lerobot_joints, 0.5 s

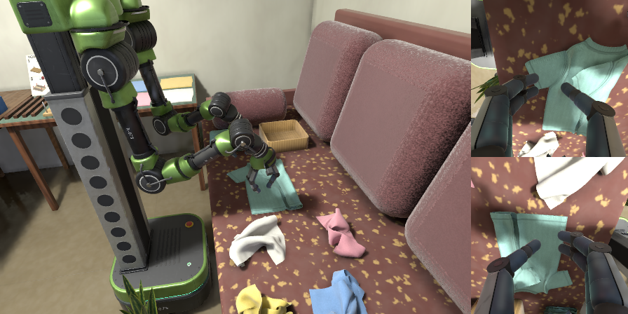R joints 10 0 122 12 -84 164, 494 -273 812, 0 0 -100, -99 -15 0, 26, tips 0 -22 145, 12 21 147, -12 21 147. L joints -40 6 115 -25 -88 -146, 449 -30 811, 0 0 -100, 100 1 0, 34, tips 0 27 146, 12 -25 147, -12 -24 147. Torso joints 519. Base. Camera 322 -1043 1454, 9 83 -55, 99 -14 -5
{"right_j1.pos": 10.4, "right_j2.pos": 0.1, "right_j3.pos": 122.2, "right_j4.pos": 12.2, "right_j5.pos": -84.0, "right_j6.pos": 163.8, "right_grip.pos": 21, "right_thumb_x.pos": 0.0, "right_thumb_y.pos": -22.3, "right_thumb_z.pos": 145.4, "right_index_x.pos": 11.5, "right_index_y.pos": 21.2, "right_index_z.pos": 146.9, "right_middle_x.pos": -11.5, "right_middle_y.pos": 21.0, "right_middle_z.pos": 146.7, "left_j1.pos": -40.2, "left_j2.pos": 5.7, "left_j3.pos": 115.3, "left_j4.pos": -24.7, "left_j5.pos": -88.4, "left_j6.pos": -145.7, "left_grip.pos": 27, "left_thumb_x.pos": 0.0, "left_thumb_y.pos": 26.7, "left_thumb_z.pos": 145.6, "left_index_x.pos": 11.5, "left_index_y.pos": -24.7, "left_index_z.pos": 146.8, "left_middle_x.pos": -11.5, "left_middle_y.pos": -24.3, "left_middle_z.pos": 146.8, "t1.pos": 518.6, "forward.pos": 0.0, "left.pos": 0.0, "turn_left.pos": 0.0}

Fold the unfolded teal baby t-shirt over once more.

{"right_j1.pos": 10.6, "right_j2.pos": -1.6, "right_j3.pos": 121.4, "right_j4.pos": 12.4, "right_j5.pos": -81.6, "right_j6.pos": 163.1, "right_grip.pos": 19, "right_thumb_x.pos": 0.0, "right_thumb_y.pos": -20.3, "right_thumb_z.pos": 144.4, "right_index_x.pos": 11.5, "right_index_y.pos": 19.2, "right_index_z.pos": 145.9, "right_middle_x.pos": -11.5, "right_middle_y.pos": 19.0, "right_middle_z.pos": 145.7, "left_j1.pos": -41.1, "left_j2.pos": 4.4, "left_j3.pos": 114.3, "left_j4.pos": -25.3, "left_j5.pos": -86.6, "left_j6.pos": -144.0, "left_grip.pos": 22, "left_thumb_x.pos": 0.0, "left_thumb_y.pos": 21.7, "left_thumb_z.pos": 144.6, "left_index_x.pos": 11.5, "left_index_y.pos": -21.3, "left_index_z.pos": 145.7, "left_middle_x.pos": -11.5, "left_middle_y.pos": -21.7, "left_middle_z.pos": 145.6, "t1.pos": 518.5, "forward.pos": -0.3, "left.pos": 0.0, "turn_left.pos": 0.0}
